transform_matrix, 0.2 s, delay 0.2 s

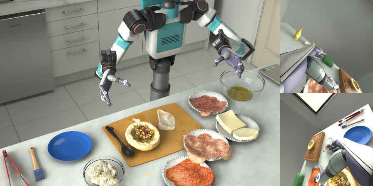R 367 -468 259, 95 25 -18, 17 -91 -38, 93, tips 15 -10 122, 21 103 119, 4 105 123, -13 105 119, -28 101 98. L 521 5 337, 52 -84 -18, -84 -53 5, 93, tips 15 10 122, 21 -103 119, 4 -105 123, -13 -106 119, -28 -102 98. Camera 1549 -1045 1158, -71 42 -56, 49 87 2
right matrix: 0.261 0.169 0.950 0.367 -0.327 -0.911 0.252 -0.468 0.908 -0.377 -0.182 0.259; gripper: 0.093; thumb: 0.015 -0.010 0.122; index: 0.021 0.103 0.119; middle: 0.004 0.105 0.123; ring: -0.013 0.105 0.119; little: -0.028 0.101 0.098
left matrix: 0.141 -0.844 0.518 0.521 -0.129 -0.534 -0.835 0.005 0.982 0.051 -0.184 0.337; gripper: 0.093; thumb: 0.015 0.010 0.122; index: 0.021 -0.103 0.119; middle: 0.004 -0.105 0.123; ring: -0.013 -0.106 0.119; little: -0.028 -0.102 0.098

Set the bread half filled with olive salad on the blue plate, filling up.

right matrix: 0.271 0.202 0.941 0.365 -0.273 -0.921 0.276 -0.469 0.923 -0.332 -0.195 0.253; gripper: 0.088; thumb: 0.015 -0.003 0.122; index: 0.021 0.097 0.121; middle: 0.004 0.098 0.123; ring: -0.013 0.098 0.119; little: -0.028 0.096 0.101
left matrix: 0.095 -0.863 0.497 0.519 -0.164 -0.506 -0.847 -0.003 0.982 -0.002 -0.190 0.330; gripper: 0.088; thumb: 0.015 0.003 0.122; index: 0.021 -0.097 0.121; middle: 0.004 -0.098 0.123; ring: -0.013 -0.099 0.119; little: -0.028 -0.097 0.101
